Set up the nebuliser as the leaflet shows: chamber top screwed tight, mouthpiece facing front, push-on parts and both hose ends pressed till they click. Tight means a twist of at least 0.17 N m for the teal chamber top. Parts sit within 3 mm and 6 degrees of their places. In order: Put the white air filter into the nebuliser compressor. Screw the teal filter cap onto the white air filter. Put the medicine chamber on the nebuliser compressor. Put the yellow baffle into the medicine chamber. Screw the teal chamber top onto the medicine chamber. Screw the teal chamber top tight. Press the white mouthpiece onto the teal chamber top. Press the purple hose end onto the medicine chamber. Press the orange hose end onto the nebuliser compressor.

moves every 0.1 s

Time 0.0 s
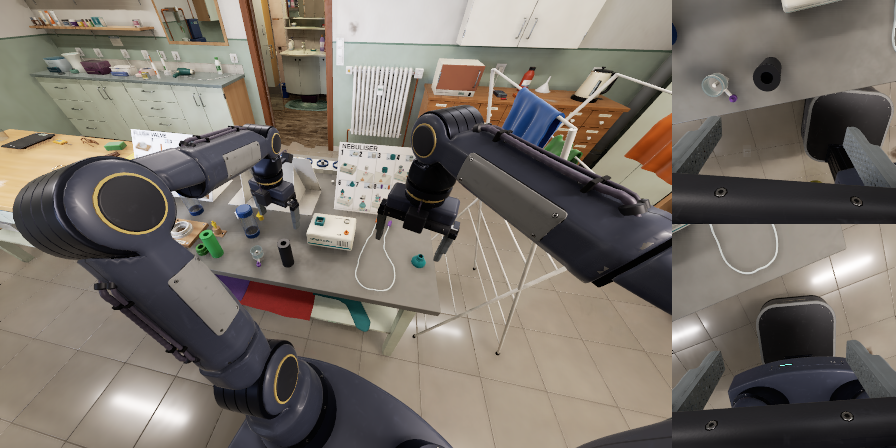C546 R538590327500600500589500454110e571536256 L461611369500600500589500454110e444536294 E528545

R501499498 L500499499
R507502495 L507499495501500500500
R518507489501500500490 L517500489502500499485
R531512482503500499500 L530499482503500498500
R540514477504500498484 L538499477504500498466
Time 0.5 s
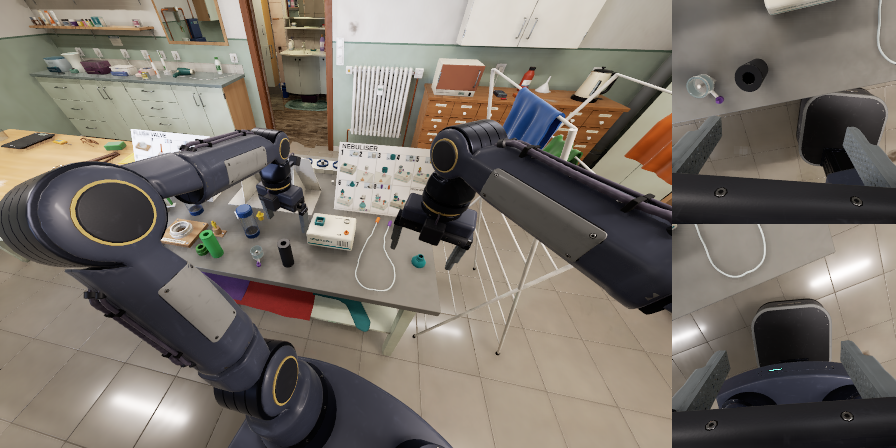C546 R547593322501600502589500454093e575535250 L469612364502600503589500454110e443536291 E528545

R545516475504500498500 L542499476505500497500
R545517475504500497484 L541500477506500497460
R545518475505500497500 L540500477506500497500
R546517475505500497500 L541500476506500497500
R546517475505500497500 L541500476506500496500
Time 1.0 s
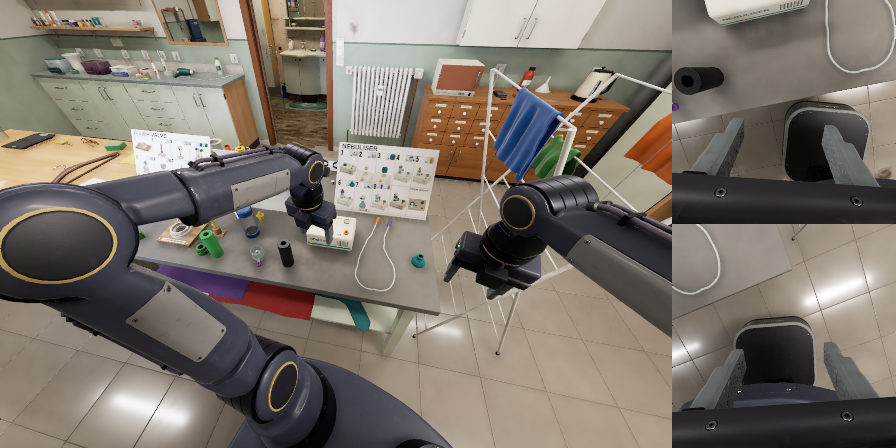C546 R571603310505599511589500454070e582534230 L491612353506599514589501454070e441535285 E528545

R546517475505500497500 L541500476505501496500
R544517475505500497500 L535500479504500497500
R543516476504500498500 L527500484
R536514479503500498500 L516500490501500499500
R529511483
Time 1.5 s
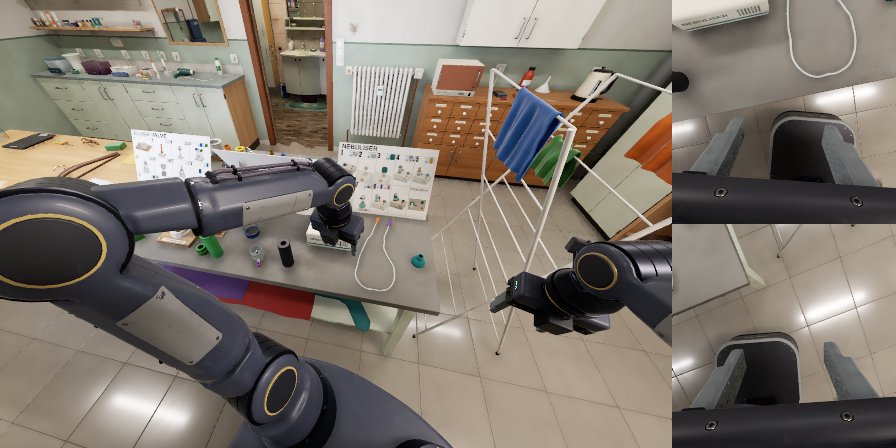C546 R592611299509598518589500454070e582536213 L505612345510598519589500454070e440535286 E528545

R516506490
R506502496
R501500499
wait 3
R499499499
hold
R499498499 L499499499
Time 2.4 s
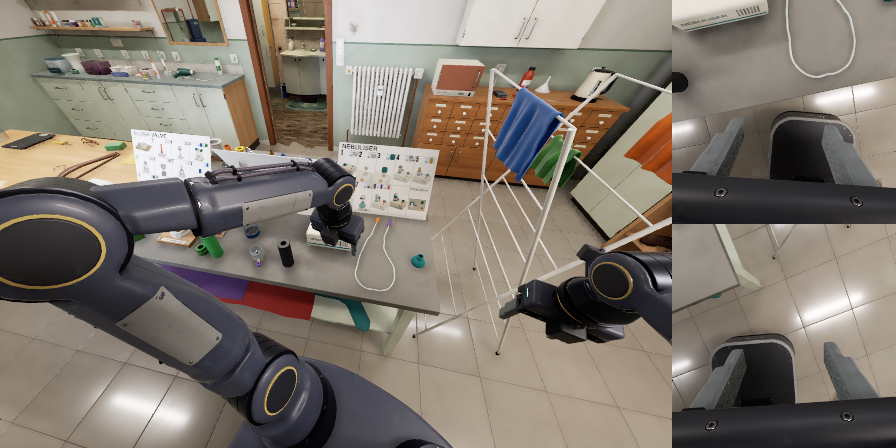C546 R596612297509598518589500454070e582536211 L505612345510598519589500454070e440535286 E528545

R499499499
hold
hold
E498500
E483499
E456497
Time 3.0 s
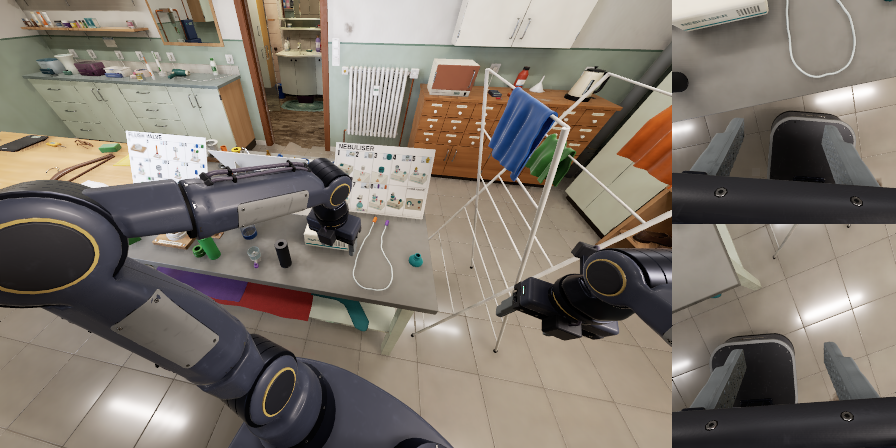C546 R593612300509598518590500457070e583536213 L501612345509598519590500457070e439536283 E526545

E422495
E390492
E365490
E350489
E346489
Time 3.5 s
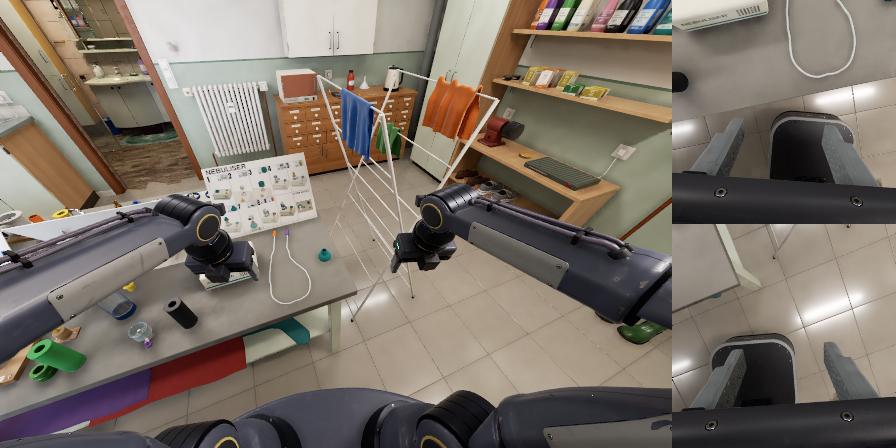C543 R538613340497598520599500517070e579537263 L437613323497598521599500516070e421536237 E491542

E354490
L501499499 E373492
E403494
E438496
hold
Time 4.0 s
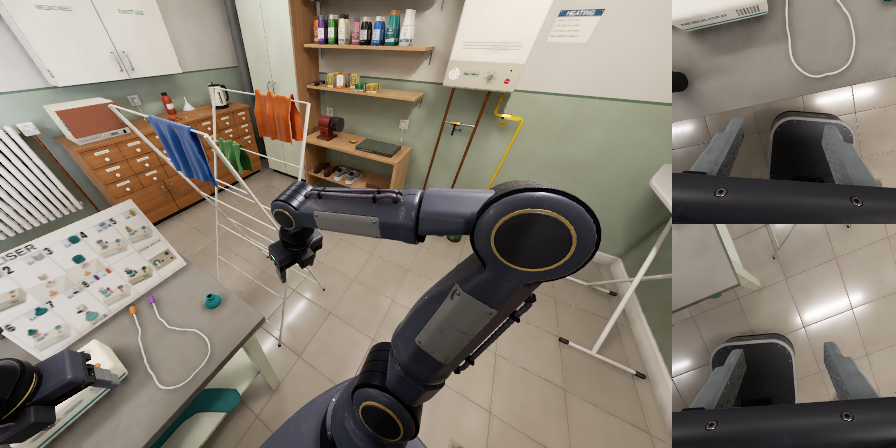C541 R474614341486598515574500567070e550538299 L398614273486598516574500567070e431537192 E458540

hold
hold
hold
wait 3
E512501
E538502
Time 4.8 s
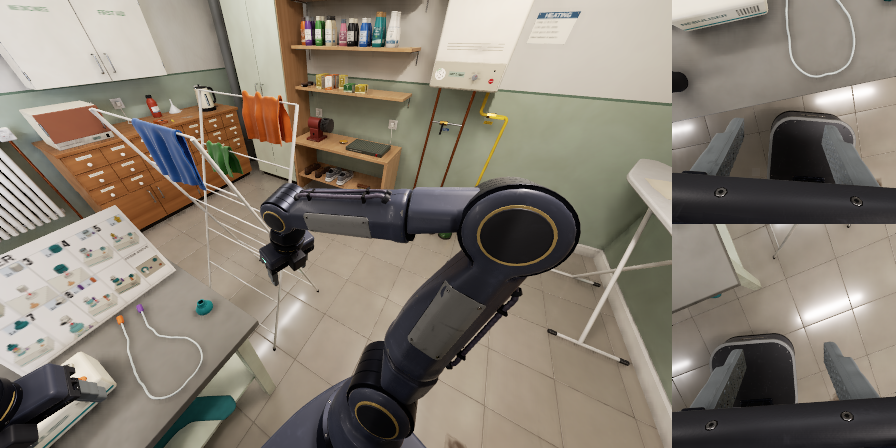C541 R472614341486598515573500568070e549538299 L397614271486598515573500568070e432537191 E457540

E572504
E605505
E629506
E640507
E639507
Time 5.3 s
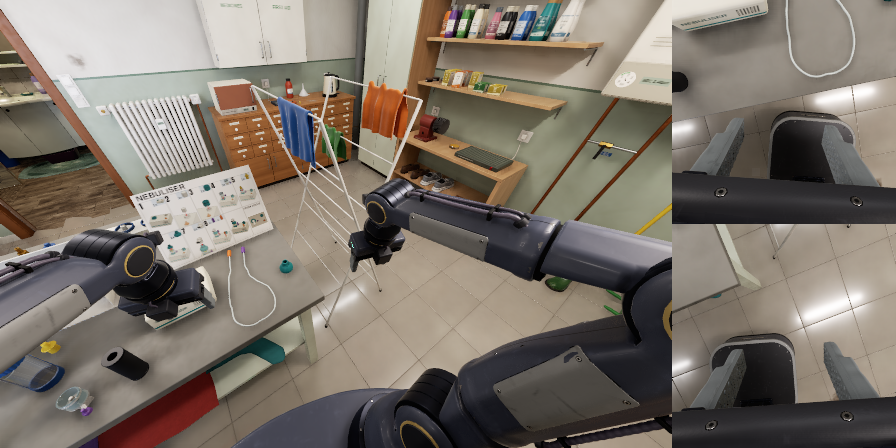C542 R530613342495598520597500524070e577537268 L430613318495598520597500523070e421537231 E487542

E622506
E592505
E555503
hold
hold
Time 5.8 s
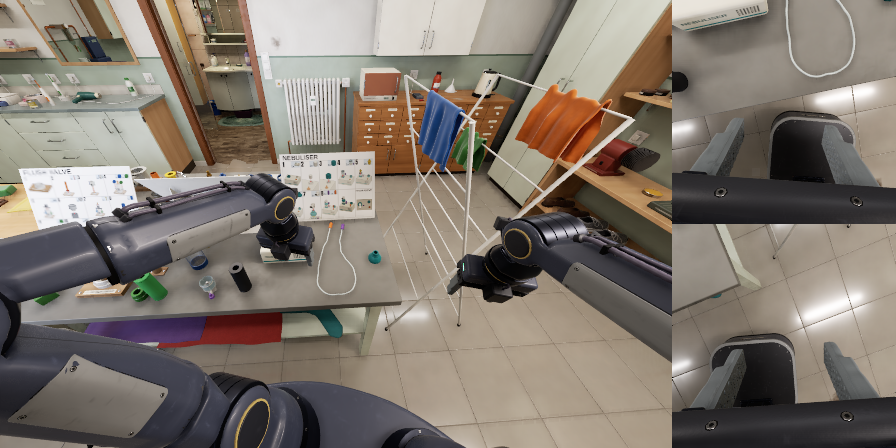C544 R577613318505598520597500477070e585537231 L477613341505598520597500477070e429536268 E514543

hold
hold
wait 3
B500499495
B500498487
B500497478
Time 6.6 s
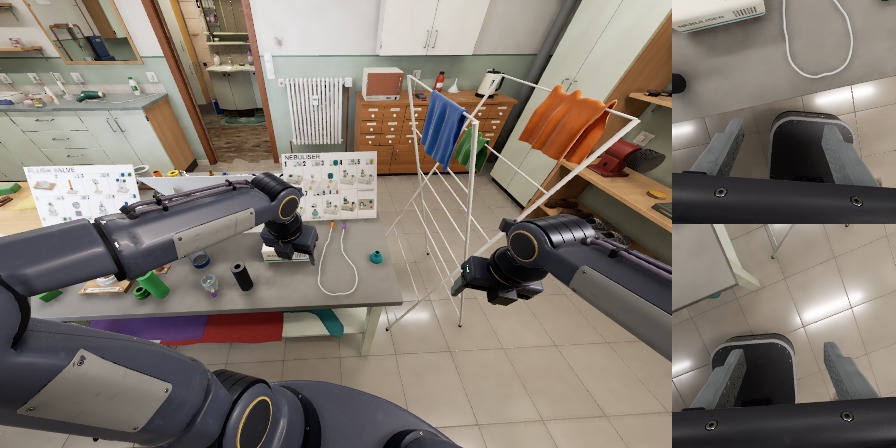C544 R578613317505598520597500476070e585537230 L478613342505598520597500476070e430536269 E514543

B500496469
B500494460
B500493452
B500492446
B500491439
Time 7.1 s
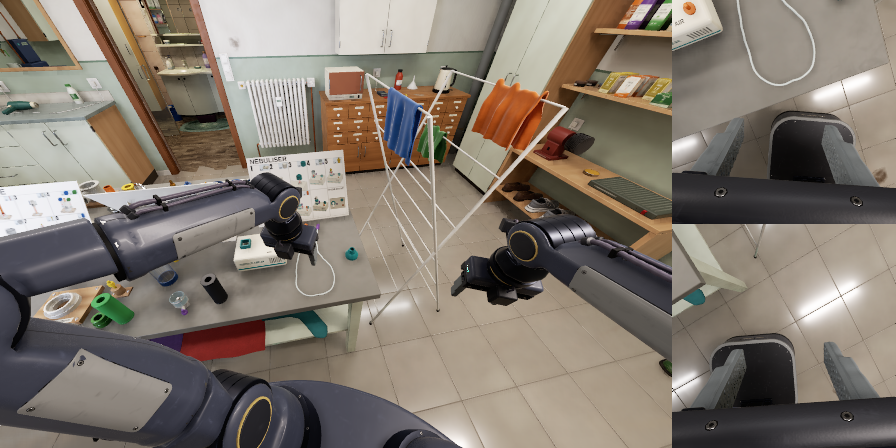C544 R578613317505598520597500476070e585537230 L478613342505598520597500476070e430536269 E514543

B499489433
B499489427
B499488421
B500488417
B499487416
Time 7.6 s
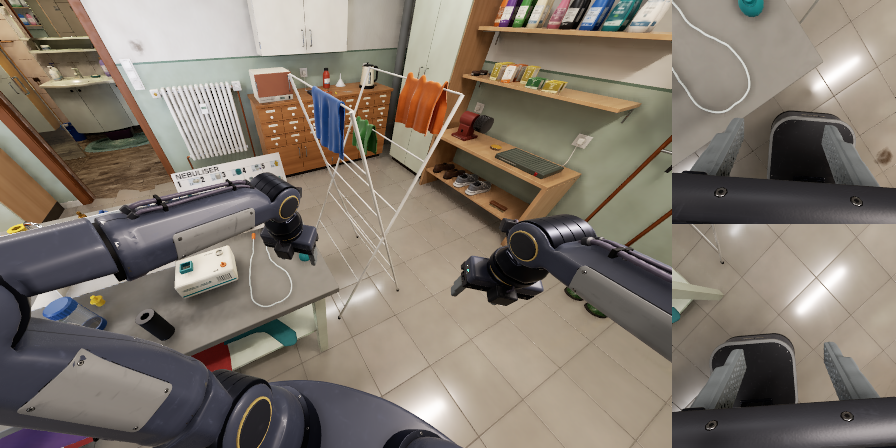C544 R578613317505598520597500476070e585537230 L478613342505598520597500476070e430536269 E514543

B499488416
B499488415
B500488416
B500487415
B499487417
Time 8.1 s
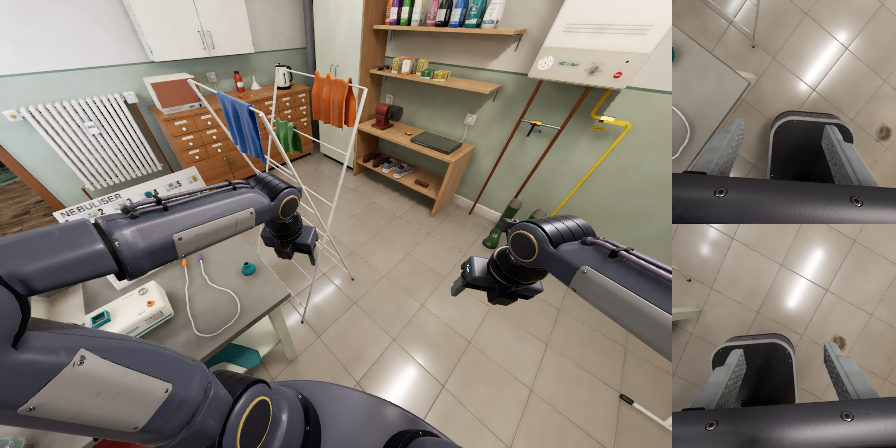C544 R578613317505598520597500476070e585537230 L478613342505598520597500476070e430536269 E514543

B499488421
B499489425
B500490431
B500490436
B500491443
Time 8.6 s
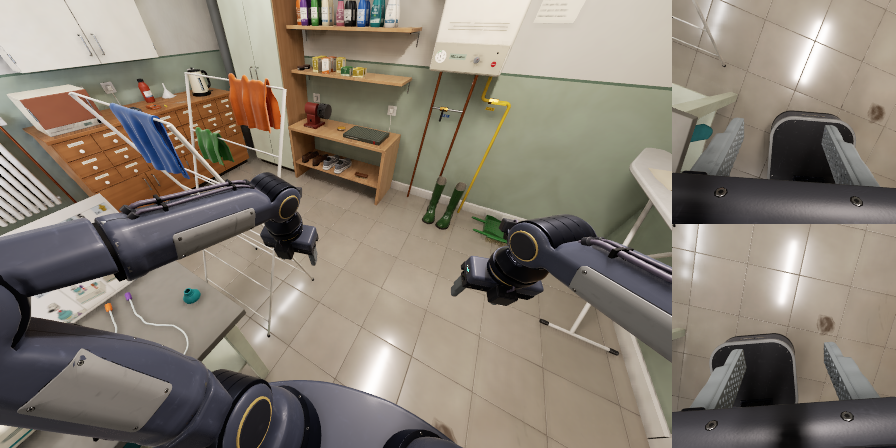C544 R577613317505598520597500476070e585537230 L478613342505598520597500476070e430536269 E514543

B499493452
B500494458
B500495466
B500496476
B500498484
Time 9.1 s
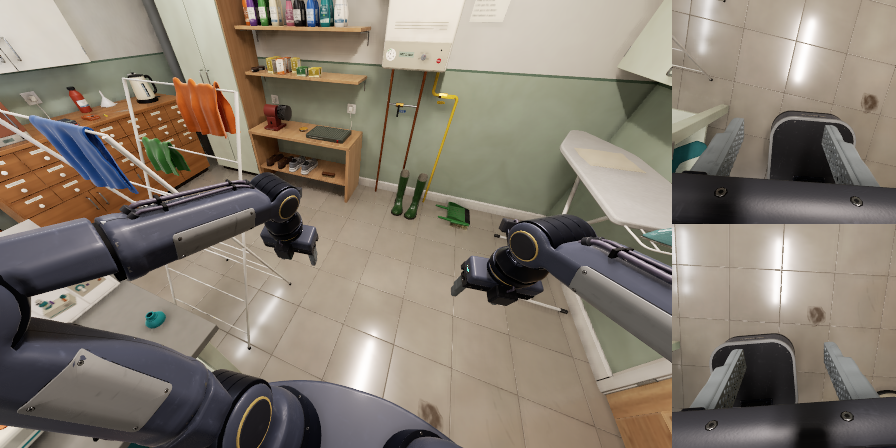C544 R577613317505598520597500476070e585537230 L478613342505598520597500476070e429536269 E514543

hold
B503500498
B509499500
L500500500 B517499499
B525499499
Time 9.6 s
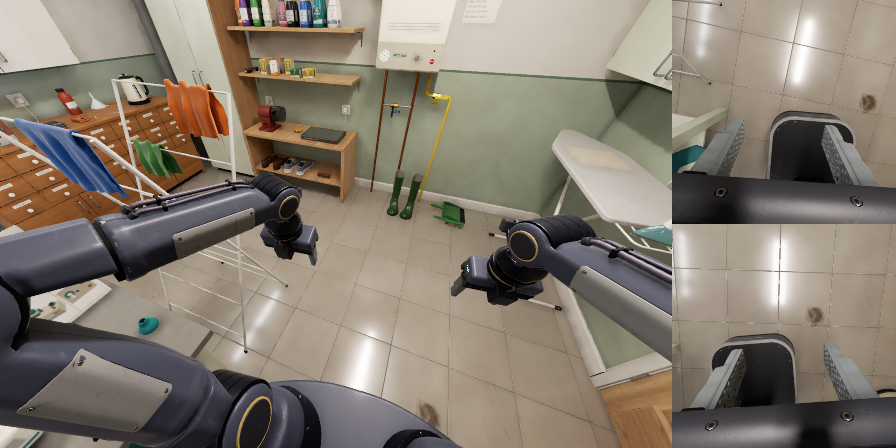C544 R578613317505598520597500476070e585537231 L478612342505598521597500476070e430536270 E514543

B532499498
B538499497
B545498496
B551498496
B556498496
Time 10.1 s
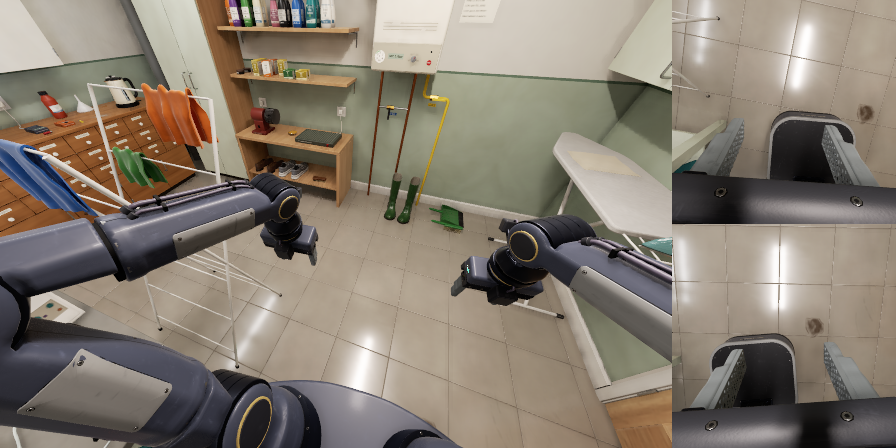C544 R578613317505598520597500476070e585537230 L478613342505598520597500476070e430536269 E514543

B561498495
B566497494
B569497494
B570497495
B573497494
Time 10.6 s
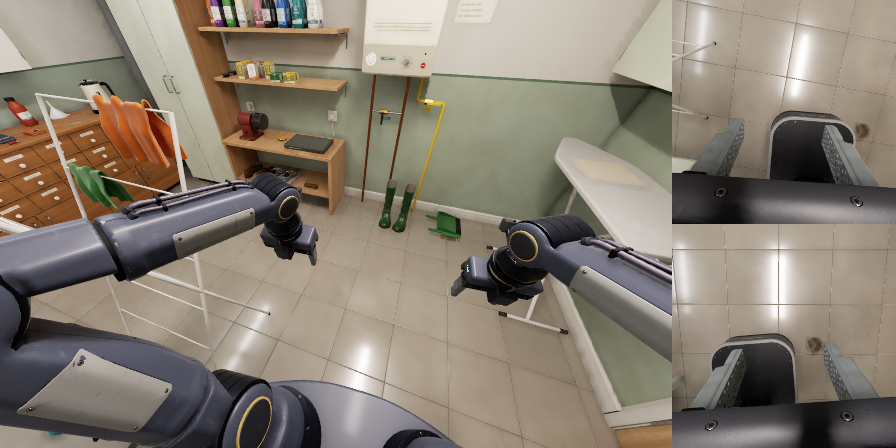C544 R577613317505598520597500476070e585537230 L478613342505598520597500476070e430536269 E514543

B575497494
B575497494
B575497494
B574497494
B573497494
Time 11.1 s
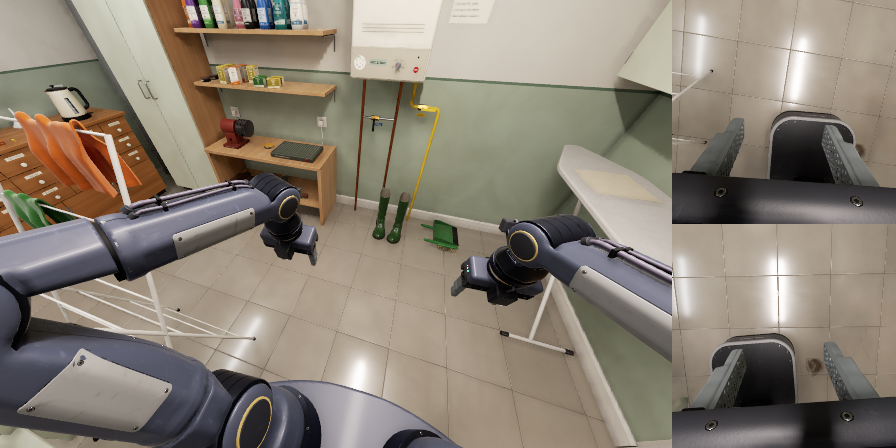C544 R577613317505598520597500476070e585537230 L478613342505598520597500476070e430536269 E514543

B571497494
B569497494
B565498495
B562498495
B555498496
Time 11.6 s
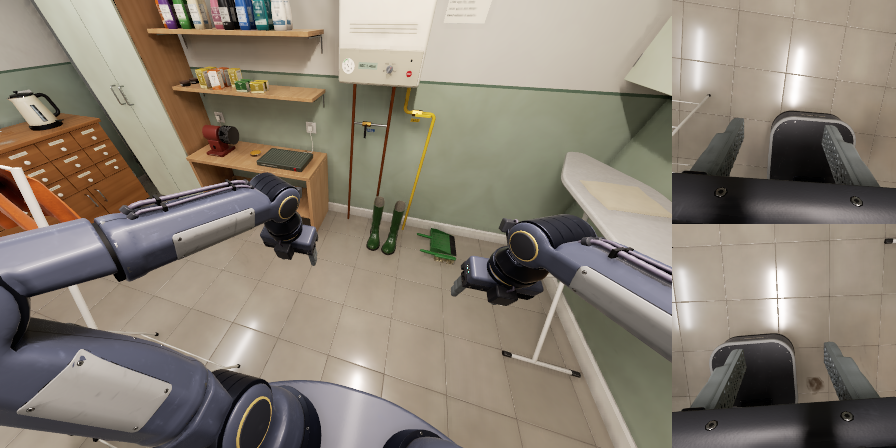C544 R577613317505598519597500476070e585537229 L478613341505598520597500476070e429536268 E514543

B552498496
B544498496
B539498497
B533498498
B526499498
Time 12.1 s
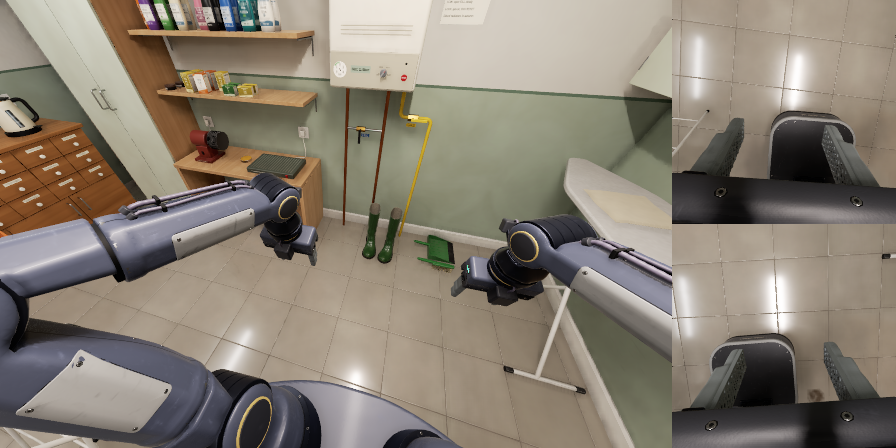C544 R577613317505598520597500476070e585537229 L478613341505598520597500476070e429536268 E514543

B518500498
B511500499
hold
B503500501
B505500503
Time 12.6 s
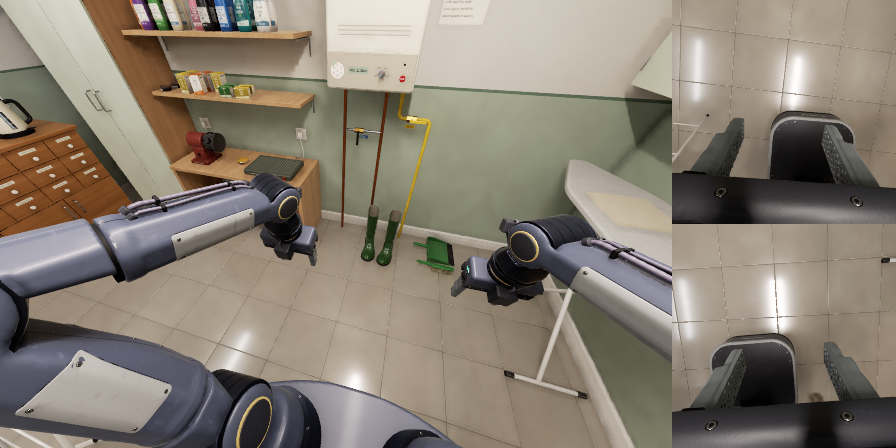C544 R577613317505598520597500476070e585537230 L478613342505598520597500476070e429536269 E514543

B509500505
B513500508
B516500510
B519500512
B522500513
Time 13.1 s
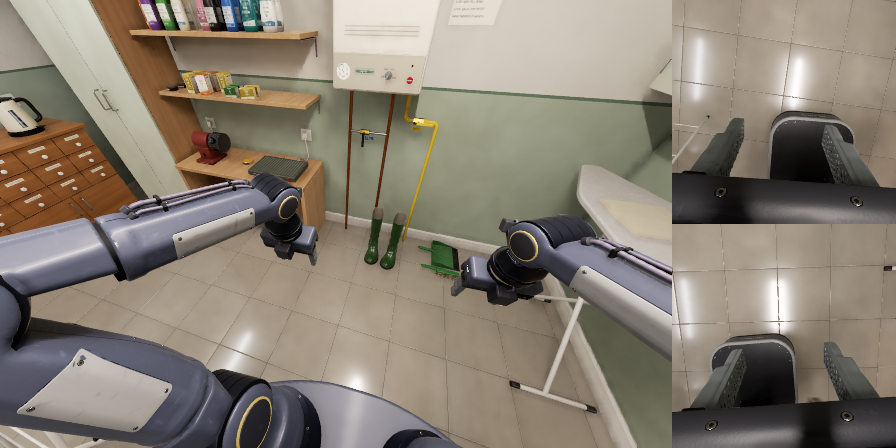C544 R577613317505598520597500476070e585537230 L478613342505598520597500476070e430536269 E514543

B527500516
B530500518
B534501520
B536501521
B539501523
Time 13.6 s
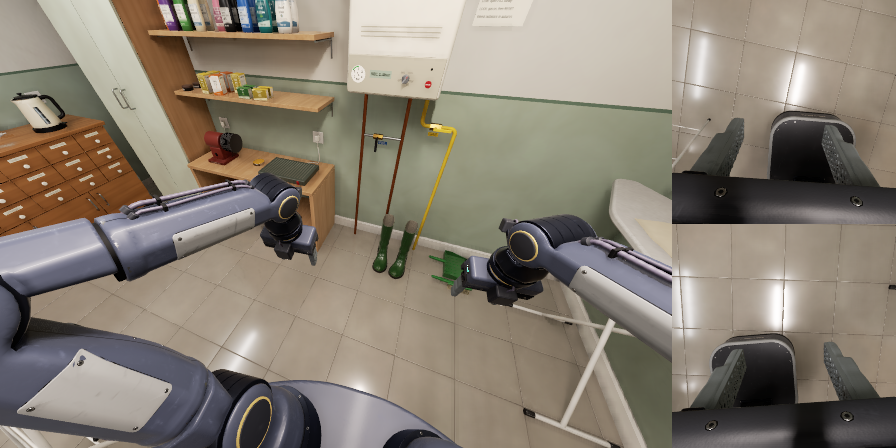C544 R577613317505598520597500476070e585537230 L478613342505598520597500476070e430536269 E514543

B542501526
B546501527
B549501529
B552501531
B554501533
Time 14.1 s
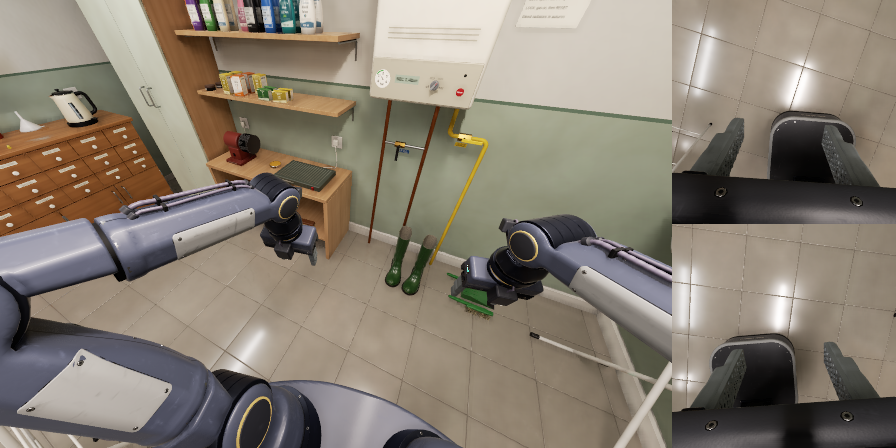C544 R577613317505598520597500476070e585537230 L478613342505598520597500476070e430536269 E514543

B557502534
B559502535
B562502537
B564502538
B566502539
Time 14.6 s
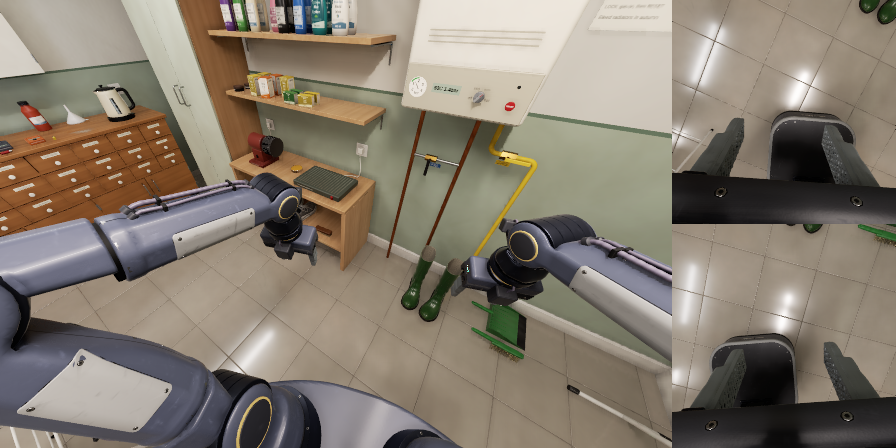C544 R577613317505598520597500476070e585537230 L478613342505598520597500476070e429536269 E514543

B569502541
B569502541
B572503543
B573503544
B574503544
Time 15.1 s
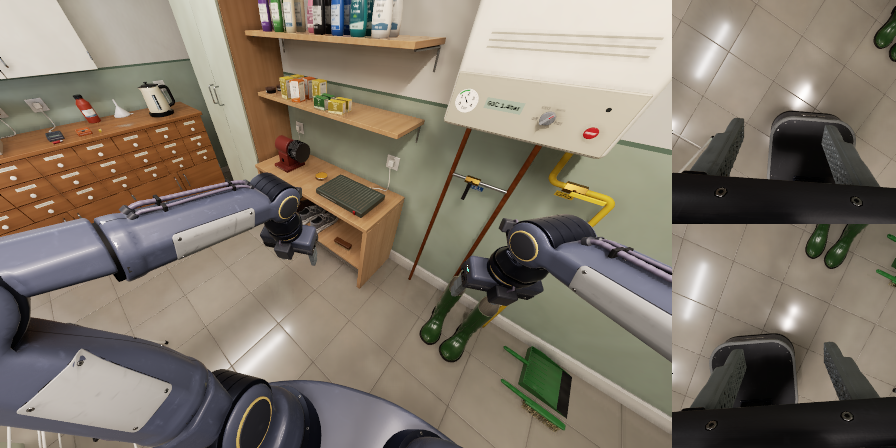C544 R577613317505598520597500476070e585537230 L478613342505598520597500476070e429536269 E514543

B577503546
B577503546
B578503547
B578503546
B578503546
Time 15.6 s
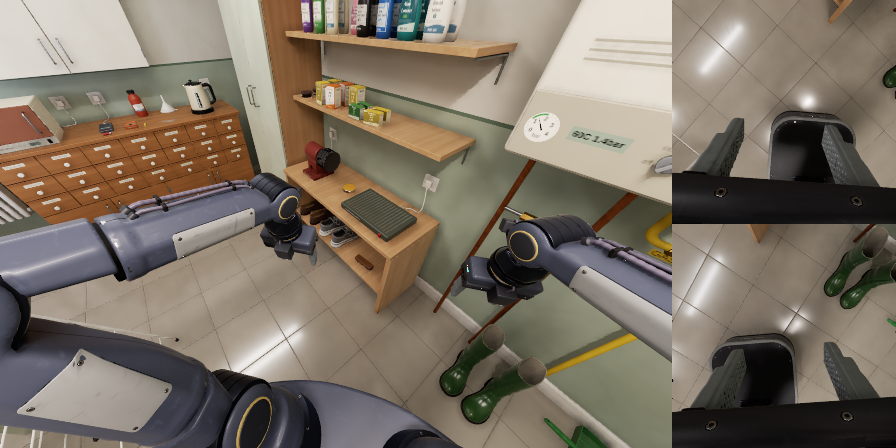C544 R577613317505598520597500476070e585537230 L478613342505598520597500476070e429536269 E514543

B578503547
B580503548
B581503548
B582503548
B579504547
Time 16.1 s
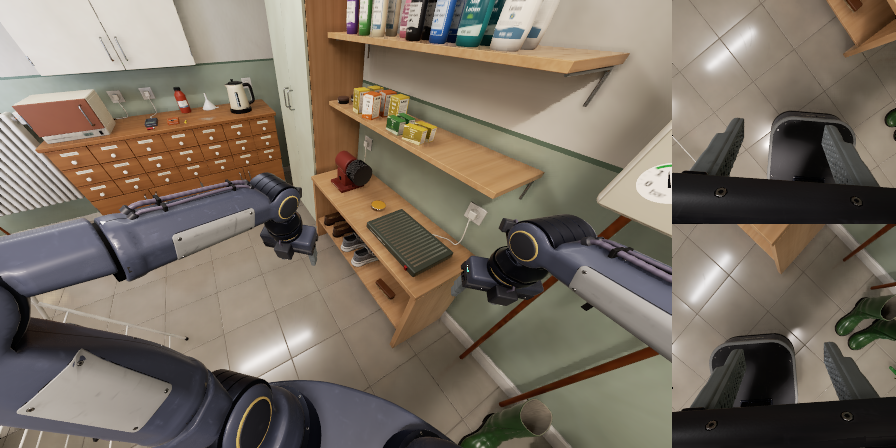C544 R577613317505598520597500476070e584537230 L478613342505598520597500476070e429536268 E514543

B580504548
B579503547
B579503547
B579503548
B576503546
